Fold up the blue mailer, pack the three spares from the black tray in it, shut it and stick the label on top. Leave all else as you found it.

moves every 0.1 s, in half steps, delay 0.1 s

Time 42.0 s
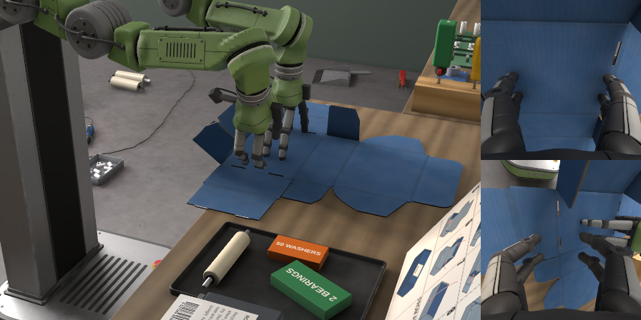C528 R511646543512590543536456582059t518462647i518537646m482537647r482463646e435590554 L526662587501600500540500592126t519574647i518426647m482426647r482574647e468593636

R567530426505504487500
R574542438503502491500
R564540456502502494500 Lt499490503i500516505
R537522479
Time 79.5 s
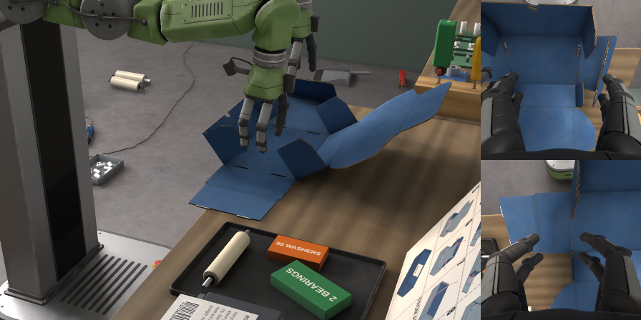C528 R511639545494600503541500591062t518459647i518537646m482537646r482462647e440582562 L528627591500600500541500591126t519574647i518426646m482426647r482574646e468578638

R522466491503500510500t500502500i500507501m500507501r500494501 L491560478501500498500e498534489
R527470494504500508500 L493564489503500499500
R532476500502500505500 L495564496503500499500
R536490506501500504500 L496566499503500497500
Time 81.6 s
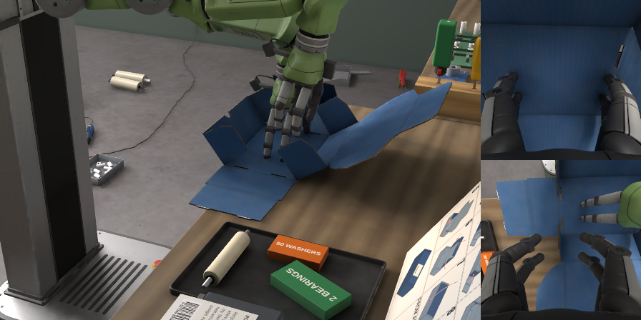C528 R526631546486599507541500591059t518463646i518537646m482537646r482463647e460570559 L527662585501600500541500591126t519575646i518425646m482425646r482575647e468593635

Lt499498501
hold
R501516498501500503500 L495526502506498500500i500505502
R503540497502500505500 L496524501509500499500r500497500
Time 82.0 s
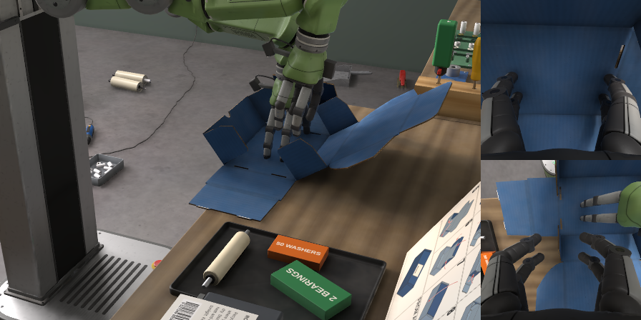C528 R526631546486599507541500591059t518463646i518537646m482537646r482463647e460570559 L527662585501600500541500591126t519575646i518425646m482426646r482575647e468593635

R503556497502500505500 L496522499511500498500t499498502
R501560496502500505500 Li500506503m500502502
R499544496 Lt499498501r500498501
R501520496 L496524501m500503502
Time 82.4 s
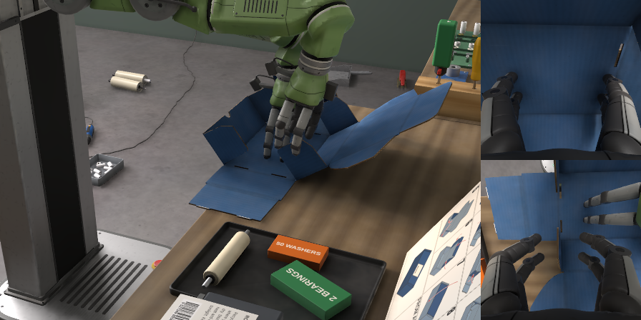C528 R526642546482598508541500591059t518463646i518537646m482537646r482463647e463573558 L527661585501600500542499591126t518574647i518425646m482425647r482573646e469592635

R501504498500500500500 Lr500499501
R501500498 Li500507503m500503501
hold
Lr500500501
Li500507502
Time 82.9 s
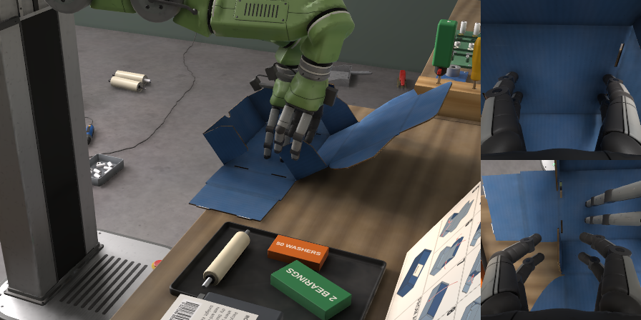C528 R526643546482598508541500591059t518463646i518537646m482537646r482463647e464573557 L527661584501600500542499591126t518574647i518425647m482426647r482573647e469592635

Lr500499500
R501502498 Li500507502r500499499
Lt500498500m500502500
hold
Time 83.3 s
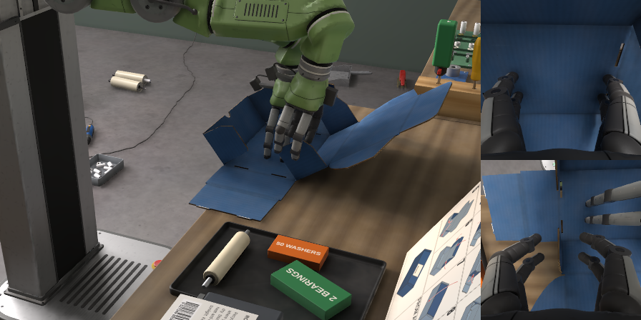C528 R526643546482598508541500591059t518463646i518537646m482537646r482463647e464573557 L527661584501600500542499591126t518574647i518425646m482426647r482573647e469592635

Lr500500501
Li500508503m500503501r500500501
Rt500511500i500489500m500489500r500511500
Rt500513500i500487500m500490502r500510502
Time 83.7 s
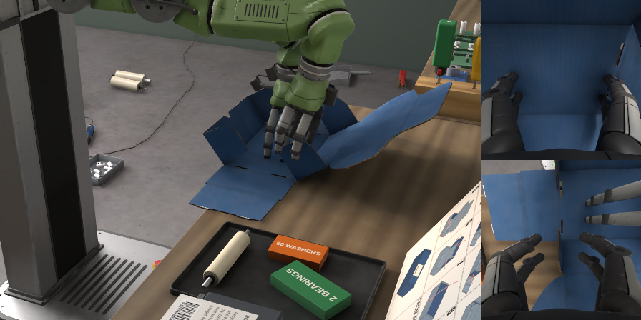C528 R527644546482598508541500591059t518463646i518537646m482537646r482463647e464573557 L527662584501600500542500591126t518574646i518425646m482426646r482574647e469592635

Ri500489500m500484498r500517497
R501502498m500483497r500517496 Lt500498501
Rm500483495r500518495 Li500508504m500503502
Rm500486497r500514497
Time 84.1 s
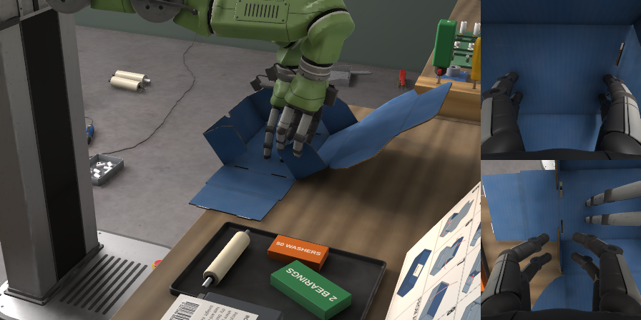C528 R526644546482598508541500591035t518475647i518525647m482522646r482479645e464573557 L527662584501600500542499591126t518574646i518425646m482426646r482574647e469592634

Rm500487497r500513497 Li500509504
Rm500488496r500513496
Rm500487496r500513496
Rm500487495r500514495 Lr500499500
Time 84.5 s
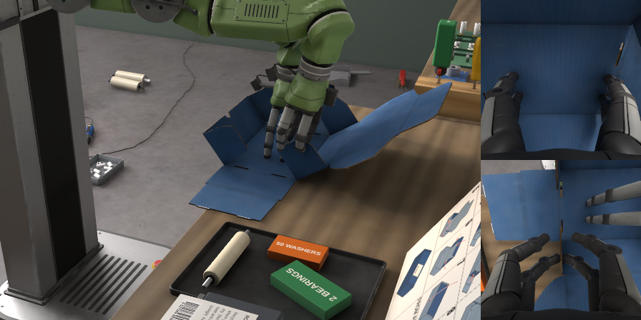C528 R527644546482598508541500591034t518475647i518525647m482508643r482493643e464573557 L527661584501600500543500591126t518574646i518426647m482426647r482574647e469592634

Rr500513494 Li500509503
Rm500487494
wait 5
R498502499
R497502501 Lt501499501
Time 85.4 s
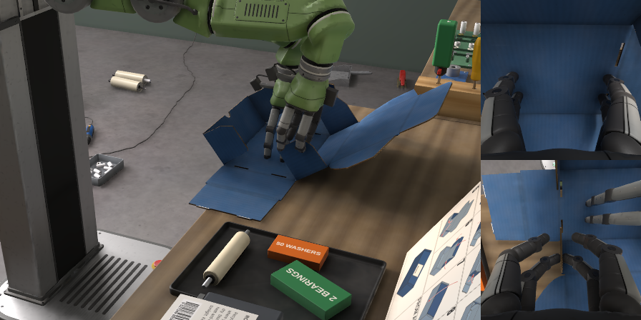C528 R527644546482598508541500591034t518475646i518525647m482508643r482494643e464573557 L527661584501600500542500591126t518574646i518426647m482426647r482574646e469592635

R487502506 Li500510503
R475502511500500500500
R464506513499500497500 Lt500498501m500502501
R461510516498500495500
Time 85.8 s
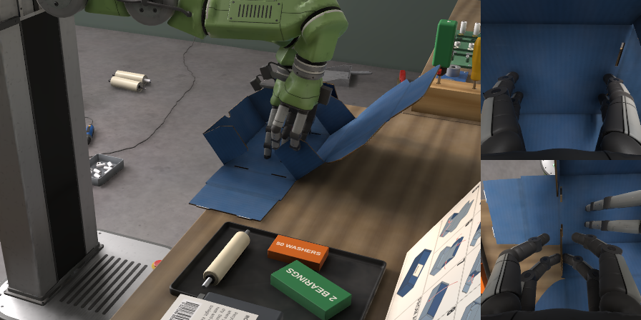C528 R523643547483598508541500591034t518475646i518525647m482508643r482494643e461575558 L527661584501600500543500590126t519574647i518426646m482426647r482574646e469592635

R461514516498500493500
R465518516496500492500
R468522514494500487500
R470524513493500485500 Lr500499501
